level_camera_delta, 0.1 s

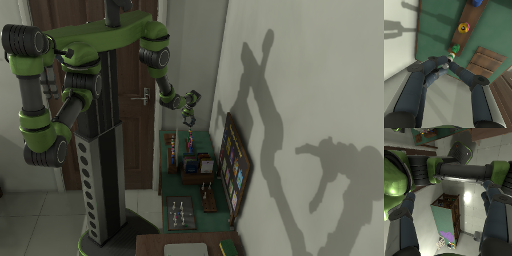R -393 462 909, 1 90 43, 8 42 -90, 126, tips 0 -75 146, 12 74 147, -12 74 147. L 103 1275 1912, 23 97 10, -90 25 -36, 0, tips 0 9 145, 12 -9 147, -12 -7 146. Base. Camera 2165, 5 56 82, 100 -9 0

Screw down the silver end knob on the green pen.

R500500500500500500500 L499500502500577501500t500493497i500508497m500505498 B500500500
